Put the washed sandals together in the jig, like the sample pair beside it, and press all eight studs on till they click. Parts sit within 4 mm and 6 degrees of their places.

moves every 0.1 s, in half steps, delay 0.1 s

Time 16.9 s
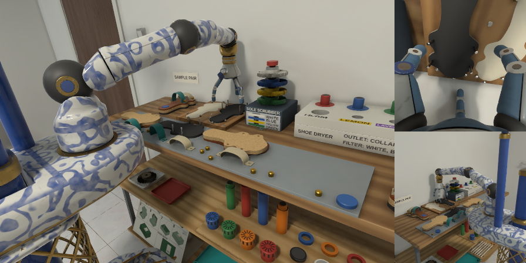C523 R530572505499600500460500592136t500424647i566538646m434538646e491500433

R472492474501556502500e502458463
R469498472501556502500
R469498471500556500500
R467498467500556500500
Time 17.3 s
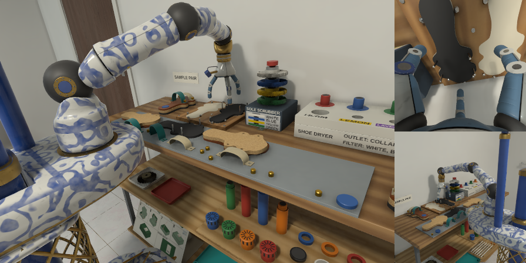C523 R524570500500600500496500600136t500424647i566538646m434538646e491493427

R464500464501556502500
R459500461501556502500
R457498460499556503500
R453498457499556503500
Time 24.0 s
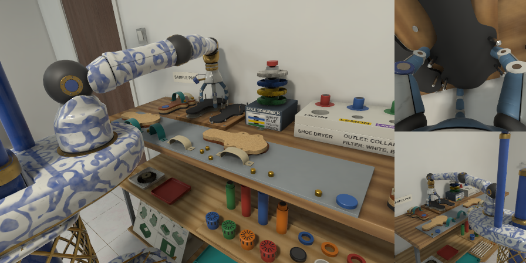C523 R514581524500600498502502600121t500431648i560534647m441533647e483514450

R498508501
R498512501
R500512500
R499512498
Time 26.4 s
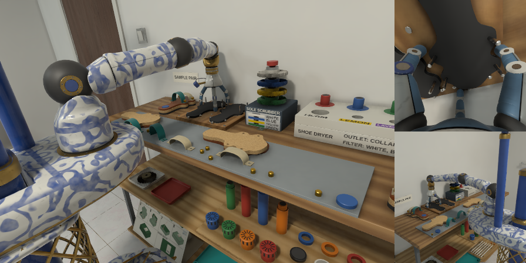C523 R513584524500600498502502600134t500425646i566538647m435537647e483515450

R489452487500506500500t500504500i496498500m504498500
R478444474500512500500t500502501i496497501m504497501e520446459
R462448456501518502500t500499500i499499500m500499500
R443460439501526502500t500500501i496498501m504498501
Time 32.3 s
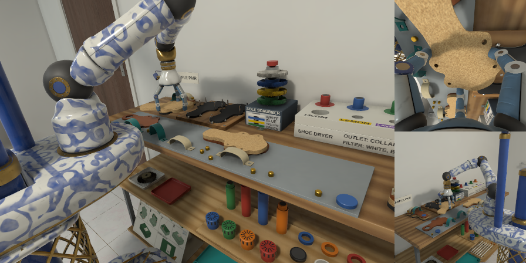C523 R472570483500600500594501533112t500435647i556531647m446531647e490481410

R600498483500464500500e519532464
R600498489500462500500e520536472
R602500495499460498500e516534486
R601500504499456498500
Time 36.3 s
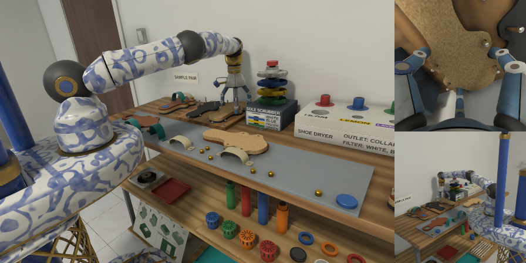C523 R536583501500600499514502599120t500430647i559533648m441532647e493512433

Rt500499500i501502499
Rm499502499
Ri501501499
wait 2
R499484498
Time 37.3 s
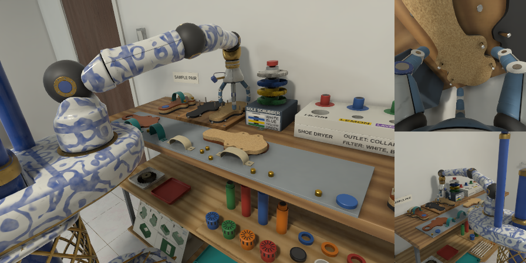C523 R532575497501600499517501599125t500429647i561535647m439535646e495504426

R427478436501512502500
R420488428501514502500
R420496426499516503500
R425500424499518503500
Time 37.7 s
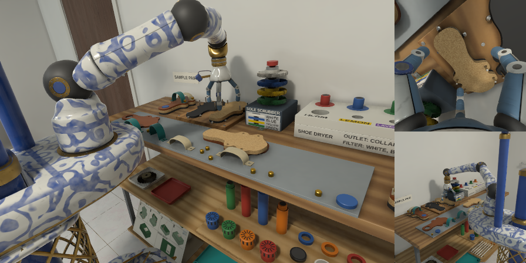C523 R515572482501600499527501596125t500429647i561535647m439535646e496492405

R430500420499518504500
R439498413499518504500
R451500407499520503500
R471500402499522503500
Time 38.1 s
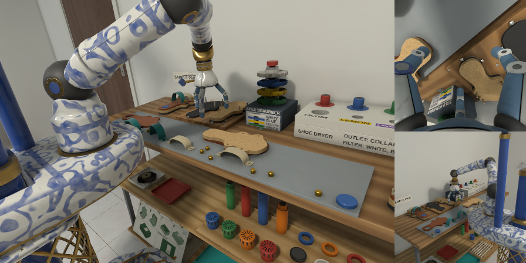C523 R502572463501600499541501591125t500429647i561535647m439535646e491482388

R493500401501524502500
R524500403501524502500
R550500411499522503500e479504431
R568500422499518503500e488514447
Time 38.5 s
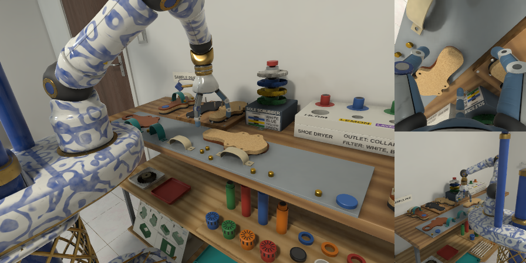C523 R506572442500600500556500583125t500429647i561535647m439535646e485479370

R576500432498516501500e493516460
R577504435497516499500
R575512441499516498500
R565522448499514498500
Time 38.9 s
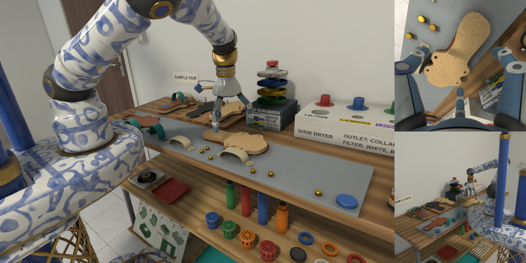C523 R523573428499600500566501575125t500429647i561535647m439535646e484483363

R553530457499512498500
R531532474
R515528488499502498500
R505516496
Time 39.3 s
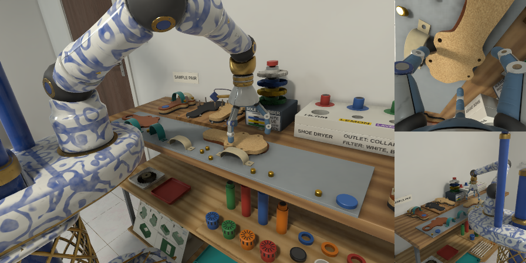C523 R531580422499600500570501572125t500429647i561535647m439535646e485488361

R500504500
hold
hold
R500510500
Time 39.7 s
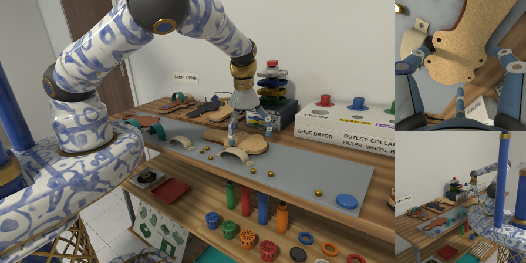C523 R531580422500600499570501572125t500429647i561535647m439535646e486488361

R500522500
R500522500
R500518500
R500510500
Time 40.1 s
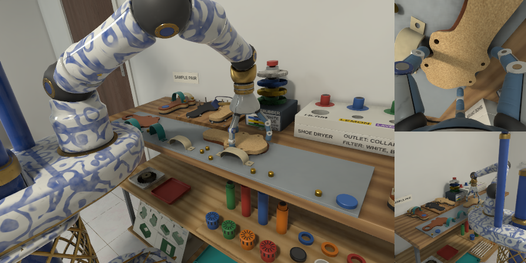C523 R531585421500600499570501572125t500429647i561535647m439535646e487490361

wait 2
Rt500503500i497498500m503499500
Rt500509500i493496500m508496500
Rt500510500i495497500m505497500
Rt500503500i495497500m505497500
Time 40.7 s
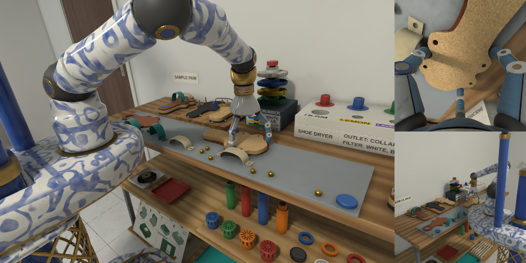C523 R531585421500600499570501572115t500434647i557533646m443533646e487491361

Rt500498500i496497501m504497501
Rt500503501i489493501m511493501
Rt500511501i484490501m516491501
Rt500513502i483491501m517491501
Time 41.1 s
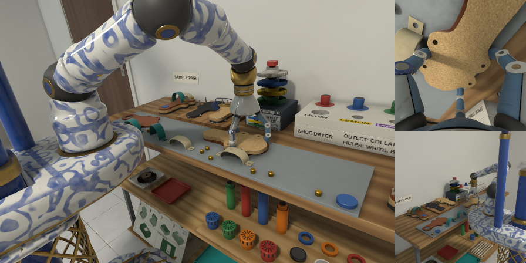C523 R531585421500600499570501572113t500433647i555531647m445531647e487491361

Rt500513501
hold
Ri484491501
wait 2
R498486501
R497468503500498500500
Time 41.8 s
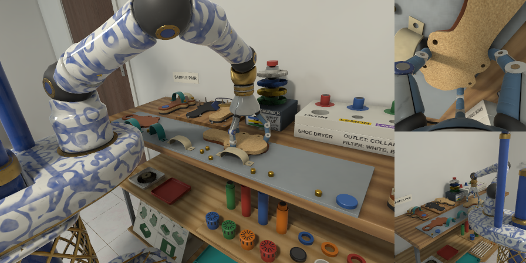C523 R531584421500600499570501572111t500435647i555532647m446531647e487490361

R484452514500492500500i484489500m516490500
R465446529500484500500
R442454547500474500500
R428468561501466502500
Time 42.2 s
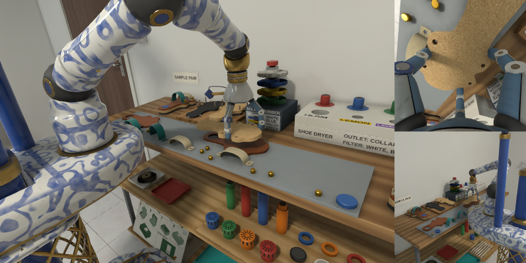C523 R525575426500600499563500577111t500434647i555531647m446531647e484485362

R422484567501462502500e506490523
R418494570501460502500e512496530
R422496573501460502500e516498541
R428496580500460500500e520500552
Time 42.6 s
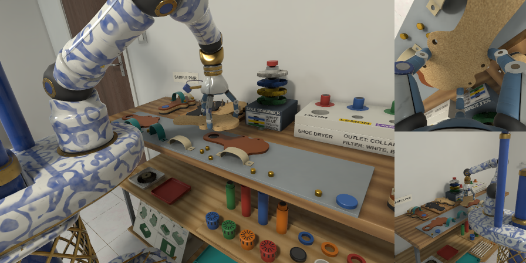C523 R506571443500600499534501594111t500434647i555531647m446531647e485481370

R436498585501458502500
R445498591501456502500
R455498596501454502500
R467496600501454502500
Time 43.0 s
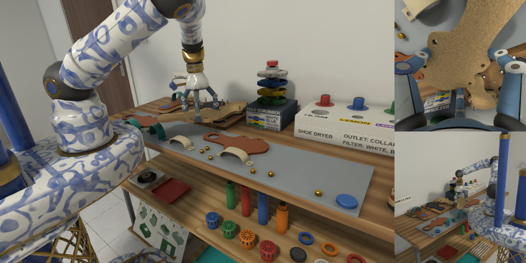C523 R494571463500600499501501600111t500434647i555531647m446531647e491482386

R483496603502456499500
R498498604502458499500
R513498606502460499500i485489501m515490501
R523498604502462499500e508544590
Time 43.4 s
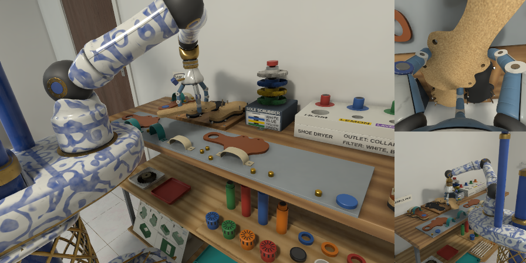C523 R492570486500600499468501595111t500434647i555531647m446531647e494489407

R533496601502464499500
R538498599502466499500
R540500598501466497500
R539500596501468497500
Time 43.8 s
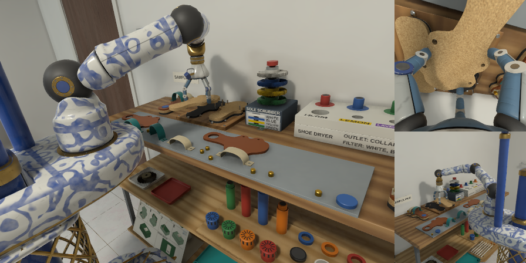C523 R500570508499600499444501583111t500434647i555530647m446530647e492498429

R536504587503470497500
R532508574503474497500
R524512551501482497500
R516514528501490497500
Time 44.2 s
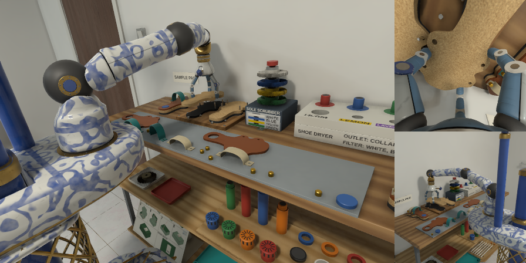C523 R505572525499600499428500570111t500434647i555530647m446530647e484507447

R510510511m514490500
hold
hold
hold
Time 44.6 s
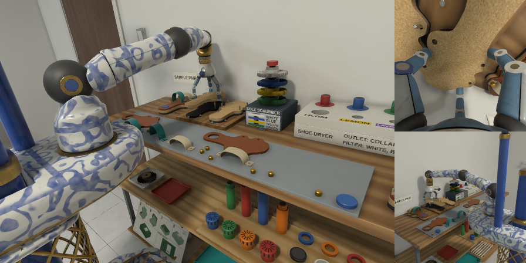C523 R507573526500600499427500569111t500434647i555530647m446530647e483508449

hold
R501504502
R501510502
R500514500
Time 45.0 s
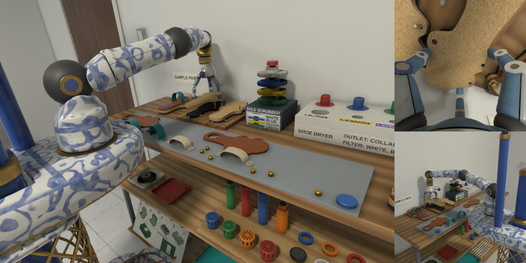C523 R507574527500600500427500569111t500434647i555530647m446530647e483509449

R500516500
R500524500
R500532500
R500528500
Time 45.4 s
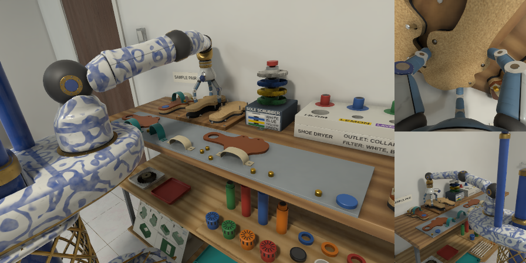C523 R507580527500600499427500569111t500434647i555530647m446530647e483511449

R500520500i486489500m514489500
R500510500
hold
hold
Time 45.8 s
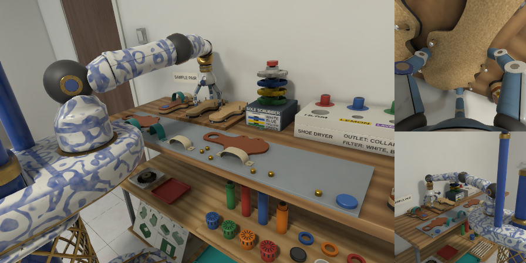C523 R507583527500600500427500569111t500433647i555530647m445529647e484513449

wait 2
Rt500506501i493495501m507495501
Rt500501500i500500501m500500501
Rt500499500i501500500m499500500
Rt500499500i501501500m499501500
Rt500498500i502501500m498501500
Rt500498500i502501500m498501500
Rt500496500i504503500m496503500
Rt500498500
Rm497503499
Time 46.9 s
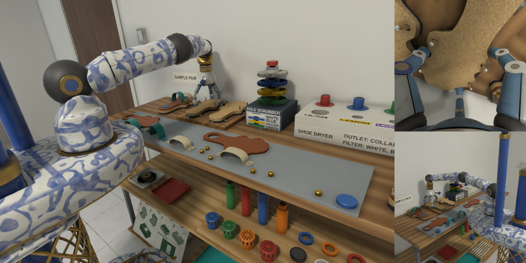C523 R507583527500600499427500569124t500428647i561534647m440534647e483513449

Rt500501500i501502499
Rt500501500
Rt500501500
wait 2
R500484500t500498500i502501500m498502500
R499466496
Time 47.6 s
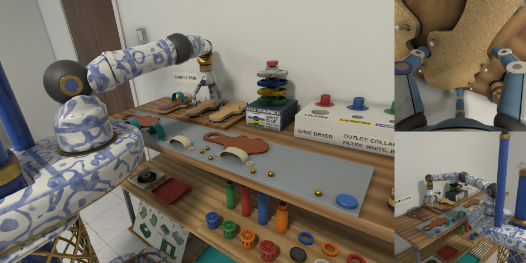C523 R507581527500600499427500569126t500429647i562536646m438535647e483512449

R492450482500504500500
R484442461500510500500
R475448434500514500500
R468464414501518502500e535438405
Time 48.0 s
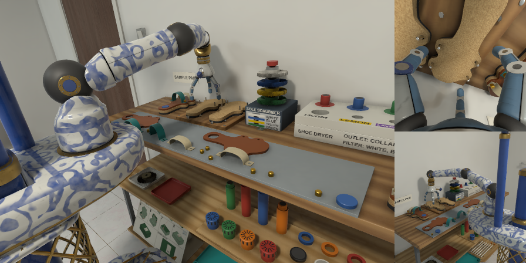C523 R503570518501600500432501573130t500427647i563536646m437537647e489502438

R464480400499522503500e529444399
R462492397499524503500
R464498396499524503500
R468500395497524503500
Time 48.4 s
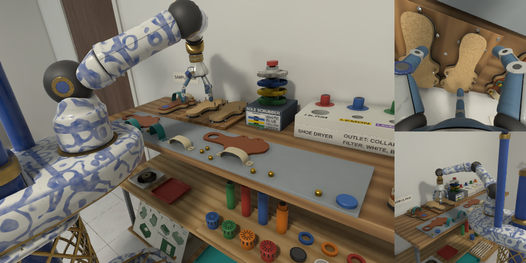C523 R496568496501600500446500584130t500427647i563536646m437537647e493491416

R474500393497526503500
R480502393499526503500
R488502392499528503500
R497500391499530503500
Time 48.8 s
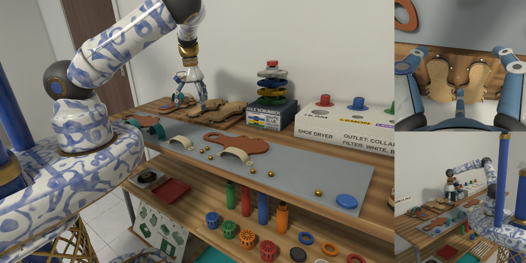C523 R491568473501600500464500593130t500427647i563536646m437537647e492482395

R512500392499530503500e477482402
R528500395499532503500e476490405
R545500404499532503500e473494416
R559500412498532501500e474498431
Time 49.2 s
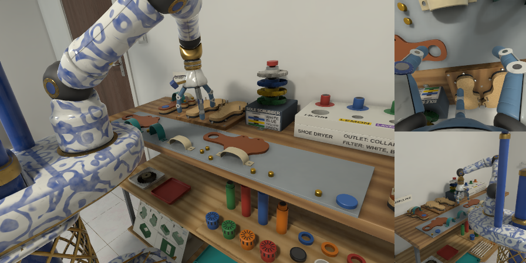C523 R497568450500600500487500599130t500427647i563536646m437537647e486479374

R570502421498532501500
R577508427498530501500
R573520435498526501500
R563532443499524498500
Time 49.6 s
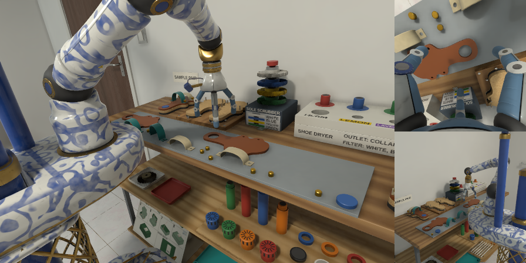C523 R513570434499600500510500600130t500427647i563536646m437537647e483481363

R548548456499518498500
R533558472499512498500
R519550487
R506536494499502498500
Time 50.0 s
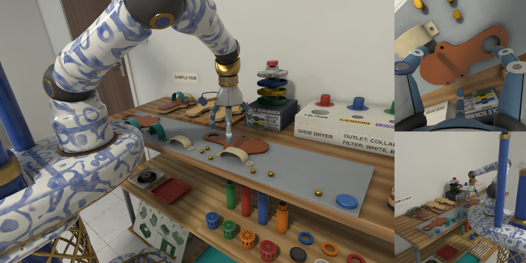C523 R521581427499600500520500598130t500427647i563536646m437537647e485487361

R502518499
R500504500
hold
hold
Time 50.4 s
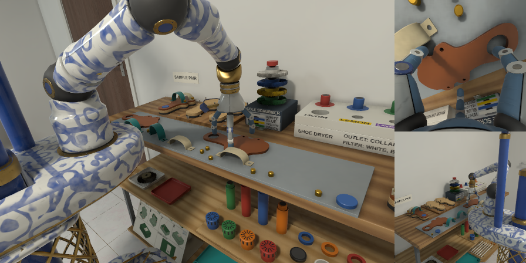C523 R521584427500600500520500598130t500427647i563536646m437537647e486488361

R500510500
R500520500498500501500
R500520500
R500518500
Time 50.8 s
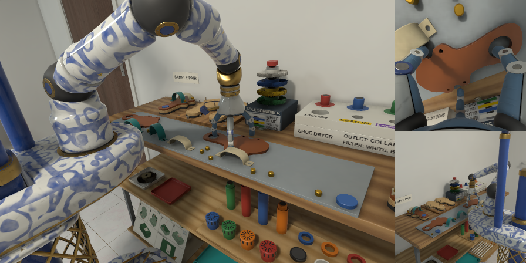C523 R521586427500600499520501598130t500427647i563536646m437537647e486489362

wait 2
Rt500504500i497498500m503498500
Rt500507500i495497500m505497500
Rt500506500
R500502500500500500500t500503500i494497500m505497500
Rt500502500i494497500m505497500
